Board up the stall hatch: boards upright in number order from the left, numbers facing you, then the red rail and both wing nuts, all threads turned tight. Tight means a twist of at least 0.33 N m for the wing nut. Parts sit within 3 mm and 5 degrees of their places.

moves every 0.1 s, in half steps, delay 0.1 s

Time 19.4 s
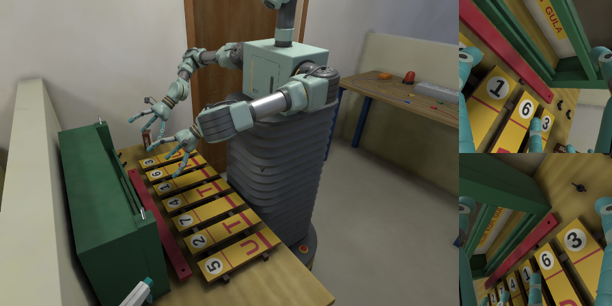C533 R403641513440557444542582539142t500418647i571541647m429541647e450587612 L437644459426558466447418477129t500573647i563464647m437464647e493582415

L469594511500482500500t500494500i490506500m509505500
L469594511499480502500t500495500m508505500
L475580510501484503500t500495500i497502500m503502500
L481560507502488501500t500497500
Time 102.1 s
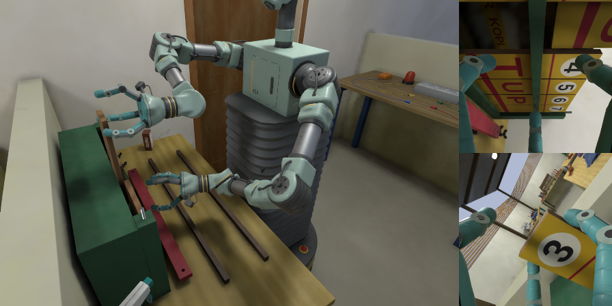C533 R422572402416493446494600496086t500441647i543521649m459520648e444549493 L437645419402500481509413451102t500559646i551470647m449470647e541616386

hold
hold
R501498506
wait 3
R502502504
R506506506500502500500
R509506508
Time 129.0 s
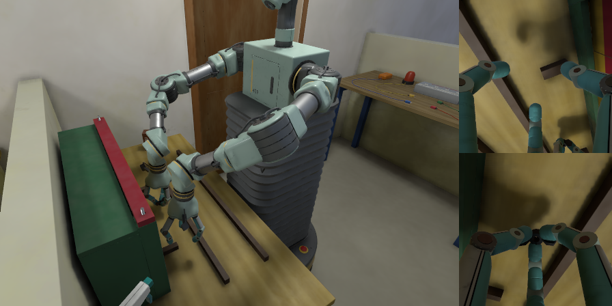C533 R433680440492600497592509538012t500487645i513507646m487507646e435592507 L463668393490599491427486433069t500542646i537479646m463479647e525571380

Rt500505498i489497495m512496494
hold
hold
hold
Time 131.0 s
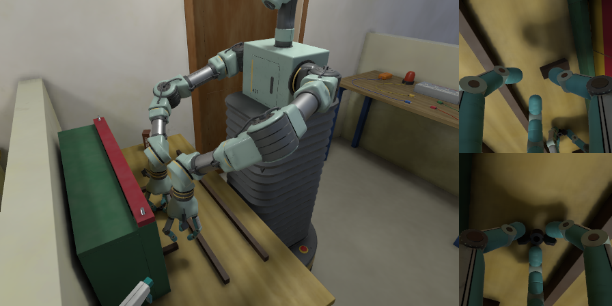C533 R432685440492600497592509538032t500476646i521512646m479512646e437596506 L463668393490599491427486433032t500525646i521488645m480488645e525571380

R502498504t500499500i505503501 Li504498502
Ri503502501m497502501 L501498503
Rm498501501
R501496503m499500501
R501486503i501501501m500500501
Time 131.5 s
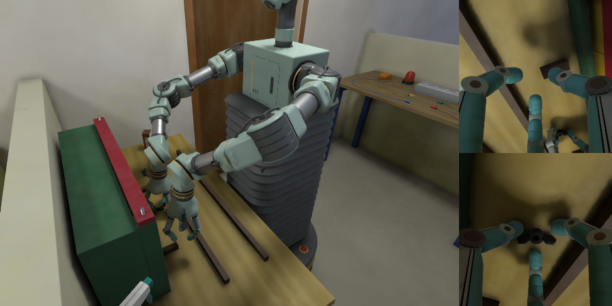C533 R433685440492600497592509538040t500474646i526515646m474515646e437595506 L463668393490599491427486433036t500526647i523487647m478487646e525571380

R501466503i500501501
R497440508500500500500i498499500m502499500 L498496511500502500500
R490418520500498500500i496498500m503498500e474442519 L486496529500506500500
R474416543 L470496554501512498500
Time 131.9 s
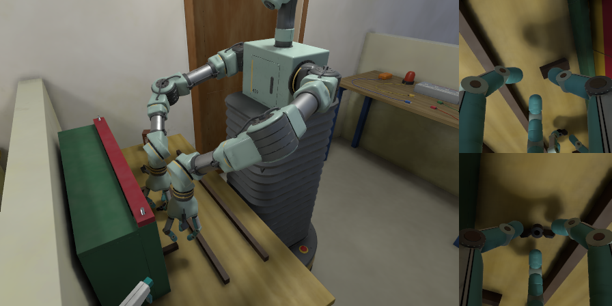C533 R432678441492600497592509538039t500474646i525515647m475514647e434590508 L462668394490599491427486434036t500526647i523487647m478487646e524571380

R451436575499496502500i498498500m502499500 L450496584501518498500
R432464604498494503500 L434496605502522497500
R420486622498492503500 L424496620502526497500e408512576
R417494627498492503500 L423500626502528497500e407516585
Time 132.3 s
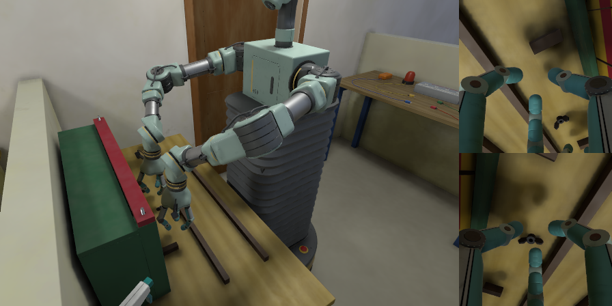C533 R424670452490599496591510540036t500474646i523513647m477513647e429584517 L454668406490599493421488440036t500526647i523487647m478487646e517572385

R417496627498492503500 L423506626501528498500e409526591
R419498628499492504500 L426516624501526498500
R417496627499492504500 L430526619501524498500
R417496627499492504500 L435530608501520498500
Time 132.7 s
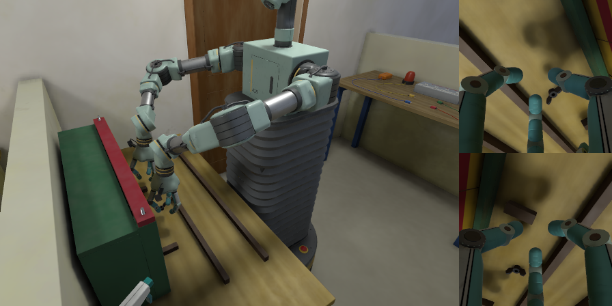C533 R411670472489599494589513544036t500474646i523513647m477513647e424583538 L442669426491599495412490453036t500526647i523487647m478487646e503574399

R417496627497492505500 L448532588501516498500
R417498627497492505500 L463526564501512498500
R418498626497492505500e511498600 L482516536
R418498626499492504500
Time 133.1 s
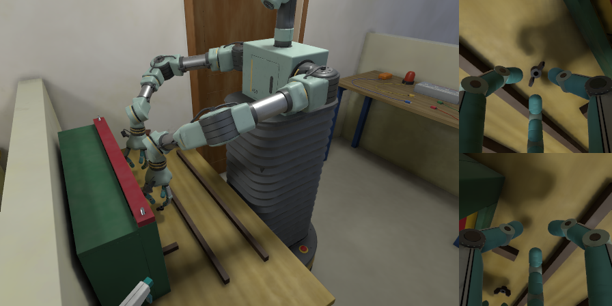C533 R395670495487599492586516548036t500474646i523513647m477513647e424583561 L433675440493600496408492461036t500526647i523487647m478487646e493583414

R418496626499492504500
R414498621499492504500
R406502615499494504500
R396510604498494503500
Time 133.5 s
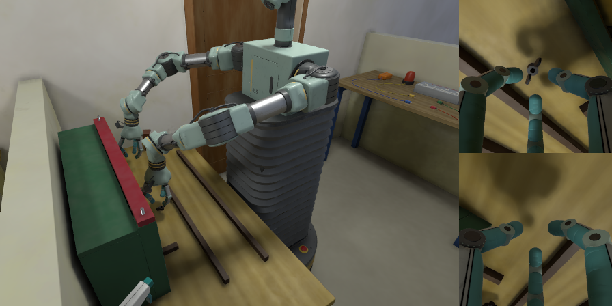C533 R383670512485598491584518552036t500474646i523513647m477513647e426583571 L432675441492600496408492462036t500526647i523487647m478487646e493584415

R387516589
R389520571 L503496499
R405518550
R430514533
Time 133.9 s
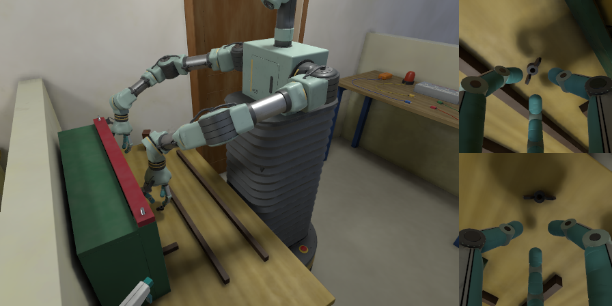C533 R363674527485598489583518553036t500474646i523513647m477513647e426588570 L432675441492600496408492462036t500526647i523487647m478487646e493584415

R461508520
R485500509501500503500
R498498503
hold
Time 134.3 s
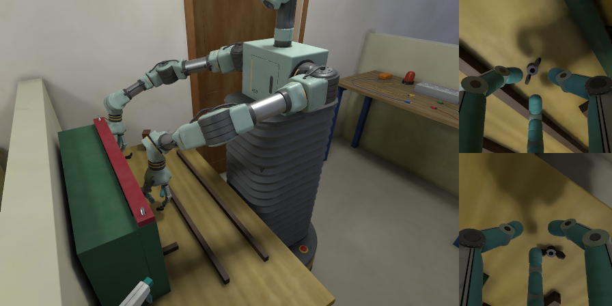C533 R358675530485598489582519553036t500474646i523513647m477513647e426591566 L432675441492600496408492462036t500526647i523487647m478487646e493583414

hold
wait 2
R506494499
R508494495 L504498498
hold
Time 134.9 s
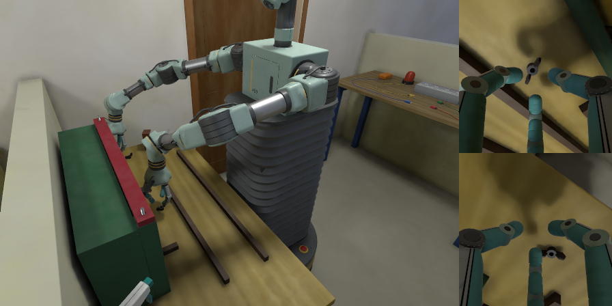C533 R358675530484598490582519553036t500474646i523513647m477513647e426591566 L432675441492600496408492462036t500526647i523487647m478487646e493583414

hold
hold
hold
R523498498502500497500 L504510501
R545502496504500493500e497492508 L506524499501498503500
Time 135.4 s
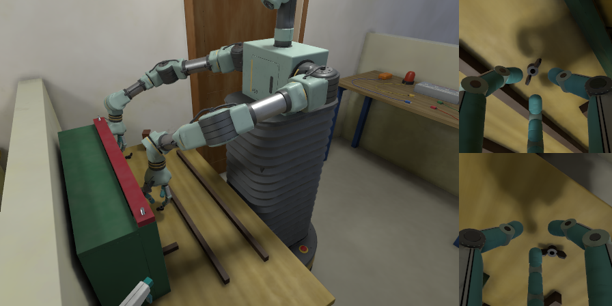C533 R358675529484598490583519553036t500474646i523513647m477513647e426590566 L432676440492600496408492462036t500526647i523487647m478487646e493584414

R568508494508500488500 L506536499
R580514495509502487500 L506540499500496500500
R568524494508502488500 L504538501500496500500
R547534497 L504536501
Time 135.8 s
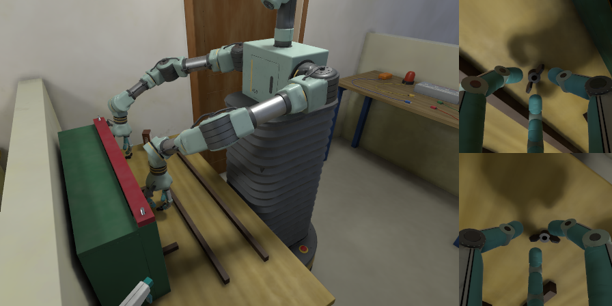C533 R368677528490599493584512554036t500474646i523513647m477513647e426589569 L433681440492600497409491460036t500526647i523487647m478487646e494587415

R524542499503500495500 L503524499
R511540498
R506528499 L503502499
hold
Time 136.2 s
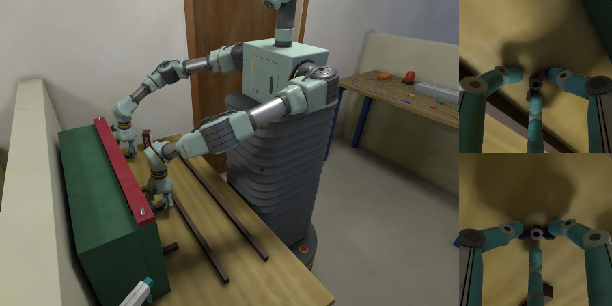C533 R372684528493600495584509554036t500474646i523513647m477513647e427592568 L433685440492600496409491460036t500526647i522487646m478487646e494591417

hold
hold
Rt500503501i496498500m504498500 Lt500495500i497502501m503501501
Rt500511501i489494500m511494500 Lt500488500i490506501m510505501
Rt500512500i489494500m511494500 Lt500488500i490506500m510506500
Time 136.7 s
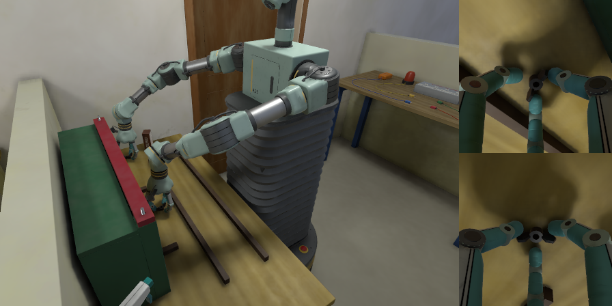C533 R372685528493600495584509553035t500475646i522513647m478513647e427593568 L433685440492600496409491460035t500525647i522487646m478487646e494591417

Rt500503499i496498499m504498499 Lt500494500i495503500m505503500
Rt500506497i492496496m508495496 Li497502499m503502499
Rt500508496i489494494m511493494 Lt500497498i495503498m504502498
Rt500509497 Lt500493496i491506495m508504495
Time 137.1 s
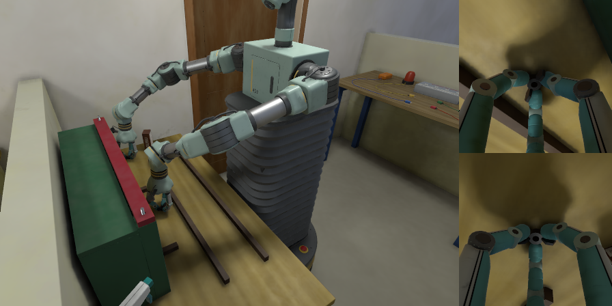C533 R372685528493600495584509554014t500485646i513507646m486508646e427593568 L433685440492600496409491460016t500515647i515491647m486492647e494591417

Rt500507497i490495495 Lt500491496i489507494m510505495
Lt500493496
hold
hold
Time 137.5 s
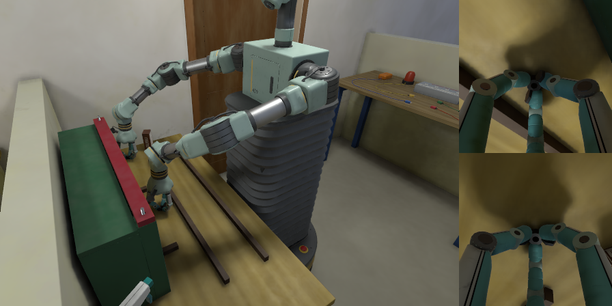C533 R372685528493600495584509554013t500486646i513506645m487508646e427593568 L433685440492600496409491460013t500513646i514492646m487493646e494591417

R502474501 L503476499e497480498
R503448499 L503450499
R503408495i490496495m511494494 L504410493499498502500
R507380490500502500500e492432523 L511382486500496500500
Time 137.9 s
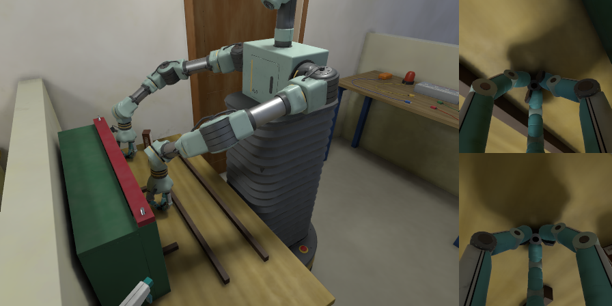C533 R372683528493600495584509553013t500486646i513506645m487507646e427591569 L433683440492600496409491460013t500513645i514492646m487493646e493589416

R514364478500506500500 L523370465500492500500
R520362463500510500500 L530372446500486500500
R526364450500514500500e493456500 L541380426500482500500e541408434
R528366442500518500500e491432485 L545386417500480500500e550412435
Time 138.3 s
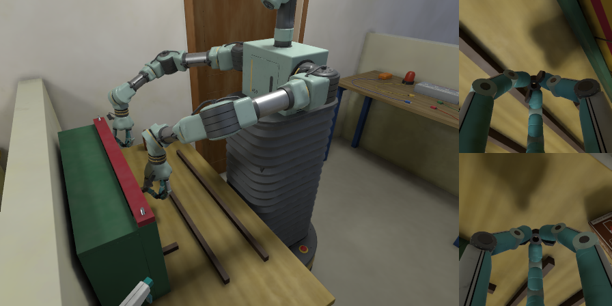C533 R373661524492600495586509551013t500486646i513507645m487507646e426578574 L436662435492600496411491455013t500513645i514492646m487493646e498570405

R530368439501518498500 L548390412501478498500e556418436
R529366438500518500500 L548390412501478498500e560422441
R530368439500518500500 L549392410500478500500e564424446
R530370439500518500500i490497495m512495494 L548392412500480500500
